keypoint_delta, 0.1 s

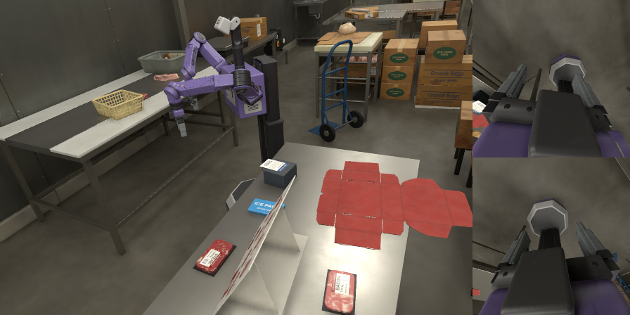R -349 706 1982, 0 100 0, -29 0 96, 94. L -360 677 1551, 0 100 0, -29 0 96, 94. Base. Camera 883, -6 49 87, 99 12 0

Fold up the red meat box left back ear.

R500500500 L500500499 B538502566
